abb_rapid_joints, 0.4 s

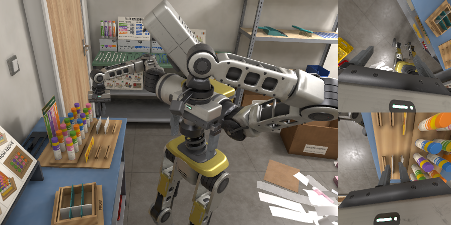R joints 97 128 -104 119 82 -84 -70, 165 -529 165, 0 0 -100, 88 -48 0, 23. L joints -15 131 51 106 -42 102 -134, 320 246 493, 0 0 -100, 0 -100 0, 110. Torso joints 477. Base. Camera 719 570 865, -60 -62 -50, -74 67 6
T_ROB_R: MoveAbsJ [96.5,127.9,-104.1,118.7,82.3,-84.1,-69.7], vmax, fine, tool0;
T_ROB_R: g_MoveTo 22.7;
T_ROB_L: MoveAbsJ [-15.0,131.3,50.7,106.2,-42.3,101.8,-134.3], vmax, fine, tool0;
T_ROB_L: g_MoveTo 110.0;
Set_torso [476.7];
Set_base [0.0,0.0,0.0];

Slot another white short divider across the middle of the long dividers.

T_ROB_R: MoveAbsJ [98.2,132.3,-114.7,108.6,78.3,-74.5,-70.8], vmax, fine, tool0;
T_ROB_L: MoveAbsJ [-15.0,131.3,50.7,106.1,-42.3,101.8,-134.3], vmax, fine, tool0;
Set_base [0.0,-0.1,0.0];
